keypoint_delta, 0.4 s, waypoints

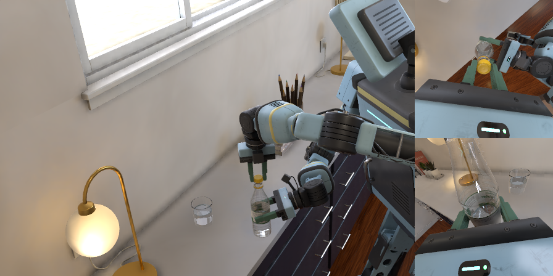R 70 944 1196, -96 28 -4, -5 -1 100, 59. L 80 799 1197, 0 100 0, 100 0 4, 30. Camera 1079, -5 47 88, 99 11 0

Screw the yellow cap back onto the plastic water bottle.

R500499501500500502500502493 L500513500486500500514500501
